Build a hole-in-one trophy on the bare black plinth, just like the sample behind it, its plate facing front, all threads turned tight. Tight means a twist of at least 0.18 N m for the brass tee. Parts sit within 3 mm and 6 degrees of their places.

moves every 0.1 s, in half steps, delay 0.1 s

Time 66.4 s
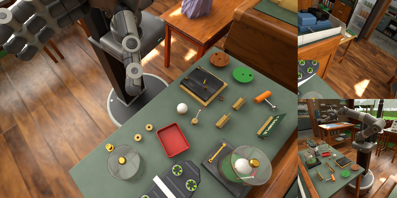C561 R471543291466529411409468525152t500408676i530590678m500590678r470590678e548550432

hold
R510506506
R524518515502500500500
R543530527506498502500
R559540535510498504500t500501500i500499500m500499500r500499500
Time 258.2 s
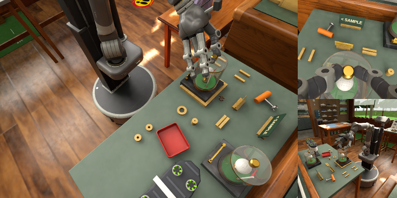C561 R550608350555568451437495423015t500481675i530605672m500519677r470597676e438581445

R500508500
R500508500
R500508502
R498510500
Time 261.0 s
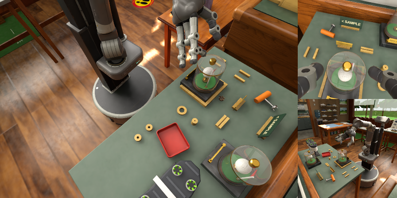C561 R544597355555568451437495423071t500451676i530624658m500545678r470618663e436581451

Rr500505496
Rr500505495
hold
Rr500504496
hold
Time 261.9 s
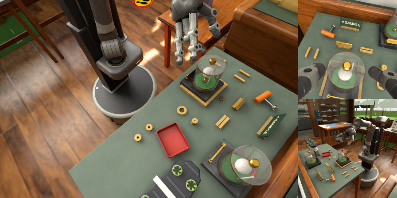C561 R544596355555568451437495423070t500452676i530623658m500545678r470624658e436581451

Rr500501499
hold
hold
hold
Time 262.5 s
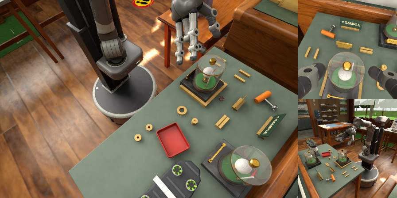C561 R544596355555568451437495423070t500452676i530623658m500545678r470623658e436581451

done
